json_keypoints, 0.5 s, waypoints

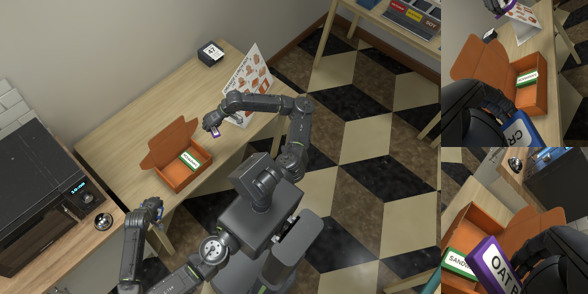R 484 -222 1076, 20 -8 -98, 37 93 0, 31, tips 13 16 105, 17 60 105, 3 59 105, -10 55 103, -24 56 92. L 376 219 1087, 0 0 -100, -50 87 0, 46, tips 13 -9 105, 17 -68 105, 3 -68 105, -11 -68 102, -23 -74 92. Base. Camera -134 371 2437, 34 -35 -87, -74 -67 -2
{"right": {"points": [460.2, -212.7, 1193.5, 474.5, -245.7, 1076.2, 493.2, -198.4, 1076.2], "thumb": [13.2, 15.9, 104.7], "index": [17.1, 59.6, 105.3], "middle": [3.5, 59.0, 105.1], "ring": [-9.9, 55.4, 102.7], "little": [-23.6, 55.6, 91.6]}, "left": {"points": [375.6, 219.1, 1207.1, 358.9, 247.5, 1087.1, 392.1, 190.1, 1087.2], "thumb": [13.3, -9.2, 104.7], "index": [17.5, -68.0, 105.3], "middle": [3.4, -68.2, 104.9], "ring": [-10.6, -67.7, 102.1], "little": [-23.0, -74.1, 92.0]}, "base": [0.0, 0.0, 0.000]}

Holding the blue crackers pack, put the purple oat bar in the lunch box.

{"right": {"points": [486.0, -27.2, 1107.8, 515.7, -47.7, 991.9, 518.5, -12.1, 991.9], "thumb": [13.2, 29.0, 102.4], "index": [17.0, 53.2, 104.1], "middle": [3.8, 53.6, 103.2], "ring": [-9.8, 54.8, 102.6], "little": [-23.6, 55.7, 91.6]}, "left": {"points": [376.4, 221.0, 1206.4, 363.5, 242.7, 1086.3, 389.2, 198.3, 1086.5], "thumb": [13.6, -22.1, 103.6], "index": [17.3, -61.1, 104.7], "middle": [3.5, -65.0, 104.2], "ring": [-10.4, -65.1, 101.7], "little": [-23.3, -75.2, 91.2]}, "base": [0.1, 0.0, 0.000]}
